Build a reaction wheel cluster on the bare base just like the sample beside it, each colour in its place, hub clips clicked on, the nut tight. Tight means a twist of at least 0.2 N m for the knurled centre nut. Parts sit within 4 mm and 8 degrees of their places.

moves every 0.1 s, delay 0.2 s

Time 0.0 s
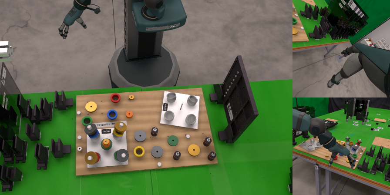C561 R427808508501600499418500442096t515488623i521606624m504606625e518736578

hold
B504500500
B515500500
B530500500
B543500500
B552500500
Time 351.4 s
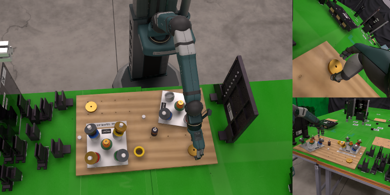C561 R579851376500600499522499403069t515505624i521589626m504589625e551761482

R499512501
R500507501
hold
Rt501500500
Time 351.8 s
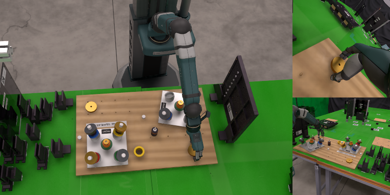C561 R579856376500600499522499403070t515505624i521589626m504589625e551763480

hold
Rt501505500i500497500m500495500
hold
Rm500495500
Rt501505500i500497499m500495500
Rt501505500m500495500
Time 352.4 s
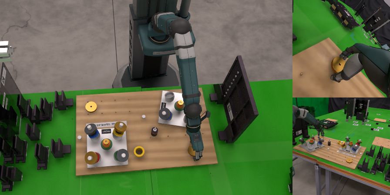C561 R579856376500600499522499403066t515506624i521587626m504586625e551763480

Ri500496500m500495500
Rt500505500i500495500m500495500
Rt500505500i500495500m500500499
Rt500505500i500495500m500501500
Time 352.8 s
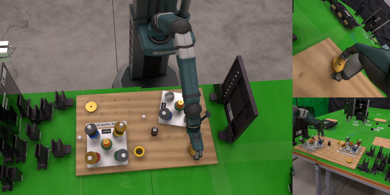C561 R579856376500600499522499403059t515509624i521584625m504581625e551763480

Rt500505500i500499500
Rt500505500i500501500
Rt500505500i500501500
Ri500497500m500498500
Rt501511499i500492499m500496499
Rt501518498i500488499m500494499
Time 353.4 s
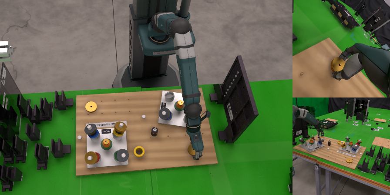C561 R579856376500600499522499403054t515512624i521581625m504581625e551763480

Rt501519498i499488499m500495499
Rt501520497i499487498m500494499
Ri499487498
R499500499m500494499
R499496499
R500490499t501520497
R500479500
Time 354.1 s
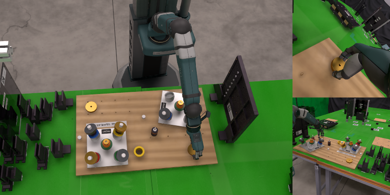C561 R579856376500600499522499403048t515514624i521578625m504578625e551763480

R500474500
R500481500
hold
R500498500
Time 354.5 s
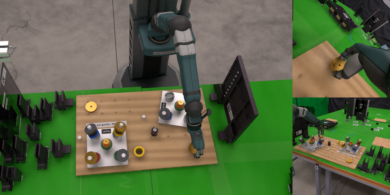C561 R579851376500600499522499403048t515515624i521578625m504578625e551760482

hold
hold
hold
R500489500
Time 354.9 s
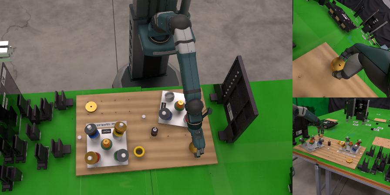C561 R579848376500600499522499403048t515515624i521578625m504578625e550760483

R500478502
R501471510503497503500
R502471519507494506500
R503475525510492507500
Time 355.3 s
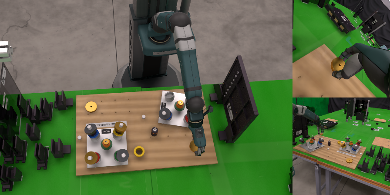C561 R579843376500600499522499403048t515515624i521578625m504578625e550758484

R504480529511491508500
R504483531512490508500
R504483531513491507500
R504484530513491507500
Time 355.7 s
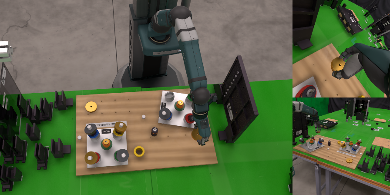C561 R580832388489599513534516407048t515515624i521578625m504578625e550754489

R503487530513491507500
R500498527510493505500
R497509523507496503500
R496514515504498502500
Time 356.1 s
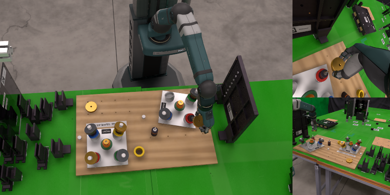C561 R581826402478593528543535417048t515515624i521578625m504578625e552752492

R496512507502500501500
R498507503
hold
R500499500
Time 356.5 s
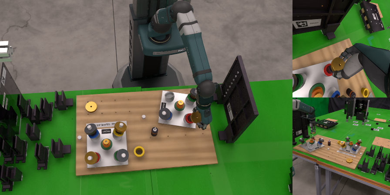C561 R580831407475591532545540420048t515515624i521578625m504578625e552751494

hold
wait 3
R500501500501500500500
R500503499502501501500
R499504499
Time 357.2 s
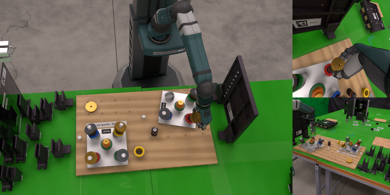C561 R580832407475591533544541420048t515515624i521578625m504578625e552751494

R498504501
R498503502500500500500
R499503502
R499505502
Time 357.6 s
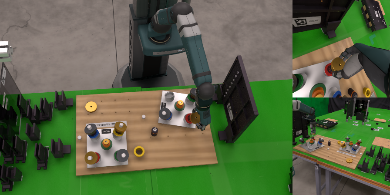C561 R579834408475590535543542421048t515515624i521578625m504578625e552752493

R498506503
R497506503
R497506503
R498506502
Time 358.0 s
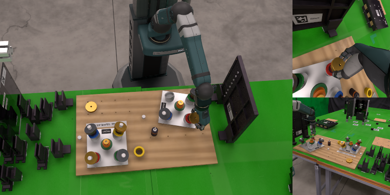C561 R579836409475590535543542421048t515515624i521578625m504578625e552752493

R498505502
hold
hold
R500499500
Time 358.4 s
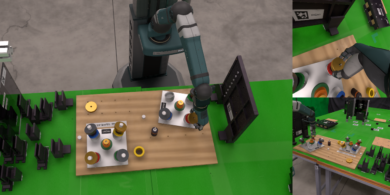C561 R578839410475590535543543421048t515515624i521578625m504578625e551751493

hold
R500500500t500515498i499490499m501495499
Rt500505500i500497500m500498500
Rt500499500i500501500m500501500
Rt500497500i500503500m500503500
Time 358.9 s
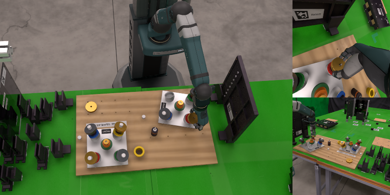C561 R578839410475590534543542421048t515515624i521578625m504578625e551751493

Rt500495500i500505500m500505500
Rt500490500i500510500m500511500
Rt500492500i500508500m500508500
Rt500496500i500504500
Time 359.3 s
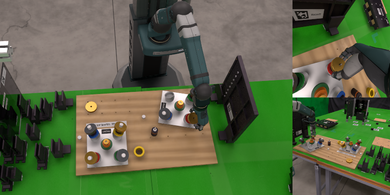C561 R578839410475590534543542421056t515511625i521582626m504582625e551751493

R500498499
R503488496
R503479493499501500500
R486478496496503499500
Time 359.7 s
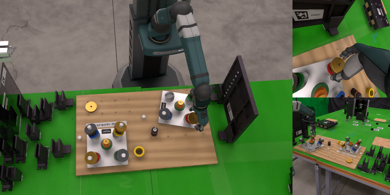C561 R578838409475590534543542421069t515505625i521588626m504589625e551751493

R464482501492507498500
R449488506489510497500
R445495508488512497500
R445498509489514497500
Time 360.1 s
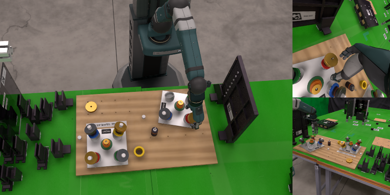C561 R569830408479594528538534414068t515505625i521588626m504589625e548748498

R445498509489516497500
R447498508490516497500
R450499508491516497500
R452501507491516497500
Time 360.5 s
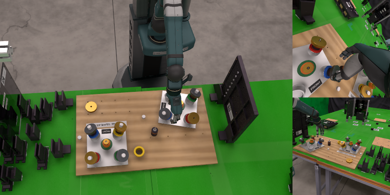C561 R547829413489598515519517403068t515505625i521588626m504589625e539740513

R453505507492517496500
R455516507493517496500
R459527506494515497500
R471536504496510498500
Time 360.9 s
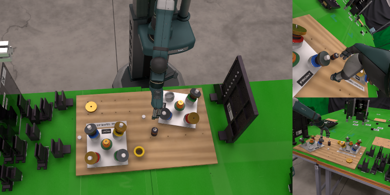C561 R528831416497600504495504400068t515505625i521588626m504589625e536738521

R483539502498506499500
R492532501
R497521501
R499511501
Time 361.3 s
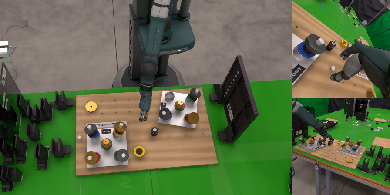C561 R518846418500600499481499402068t515505625i521588626m504589625e533739517

hold
hold
hold
hold
R500507499t501510500i500489500m500488500
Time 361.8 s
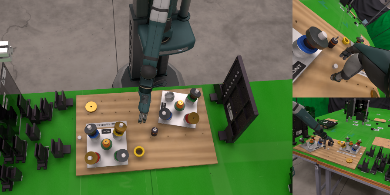C561 R517850418500600499481499402068t515505625i521588626m504589625e532740514

R500515499
R500516499t500510500i500489500m500488500
R500512500t500510500i500489500m500489500
Rt500510500i500494500m500495500
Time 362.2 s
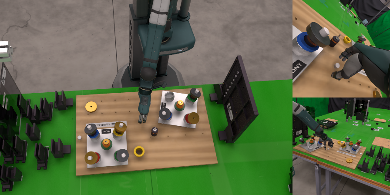C561 R517853418500600499481499402054t515511625i521580626m504580625e532741511

R500502500i500494500m500495500
Rt500502499i500496499
Rt500507498i500492498m500495499
Rt500502499i500497499m500499499
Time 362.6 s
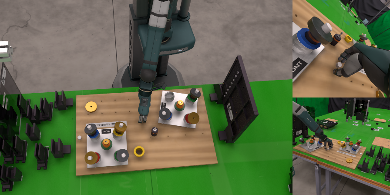C561 R517856418500600499481499402033t515523625i521571626m504571625e531742509

Rt500503500i500497500m500495500
Rt500501501i500498501
Rt500502501
Rt500503500i500496500m500495500
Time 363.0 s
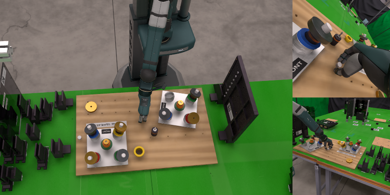C561 R517856418500600499481499402025t515526624i521566625m504567625e531742509

Rt500505500i500495500m500495500
Rt500505500m500495500
Ri500496500m500495500
Rt499504500i500495500m500495500
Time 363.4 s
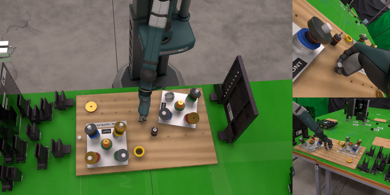C561 R517856418500600499481499402016t516530624i521561625m504561625e531742509

Rt499500500i500495500m500495500
Rt500503499i500499499m500499499
Rt501508498i499498499m501499499
R500499500t501512496i499497498m501499498
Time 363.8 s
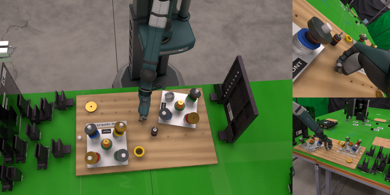C561 R517856418500600499481499402012t515530625i521557626m504557626e531742509

R500495500t501510497
R500489500i500494498m500495498
R500481500t500506499
R500476500t500505499i500496499m500496499
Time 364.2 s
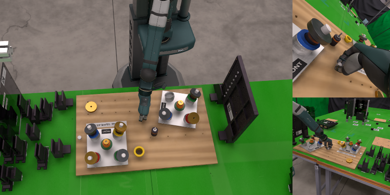C561 R517854418500600499481499402010t516534624i521558625m504559625e531742510

R500483500
R500494500t500507498
R500500500500500500500
hold
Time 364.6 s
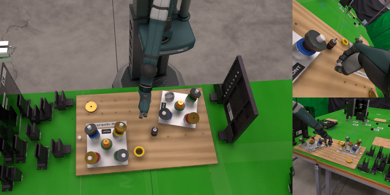C561 R517847418500600499481499402010t516532624i521557625m504558625e532740515

R500498500
R500488500
R502475500500499500500
R511464498501496501500
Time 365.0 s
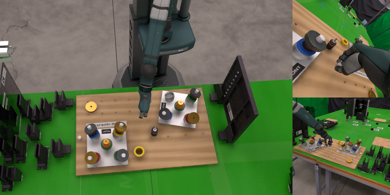C561 R517846418500600499481499402010t516533624i521558625m504558626e532740515

R522461496504491502500
R532471493506487503500
R539484492507484504500
R544492491508483504500t500508498i499496498
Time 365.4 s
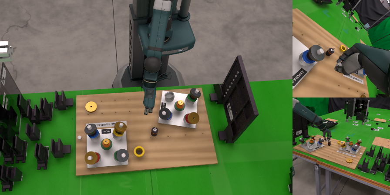C561 R524831416497600502491502400010t516533624i521558625m504558626e534738522

R547494491508483504500i499495498m500496498
R550496491509484503500t501509497
R552496490509484503500t501509498
R554496489510485503500
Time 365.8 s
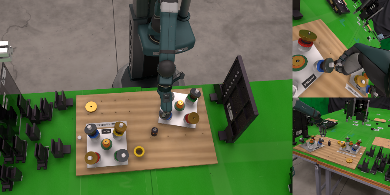C561 R539828413490599511512512402010t516533624i521557625m504558625e537739517

R557495490511486503500
R558495490511487503500
R556497490511489503500
R545505495509492502500
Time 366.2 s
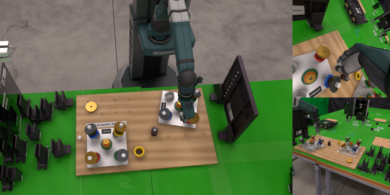C561 R564825407481595525535530411009t516533624i521557625m504558625e543744505

R531514500506494502500
R515516504503497501500t500507498i500496499
R503515505t499506498i500497499m500497499
R498509504
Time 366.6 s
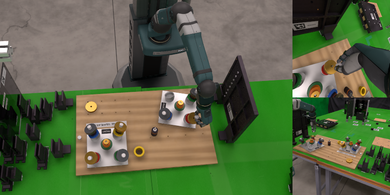C561 R580828405475591534544542421009t516533624i521557625m504558625e551752493

hold
hold
hold
hold
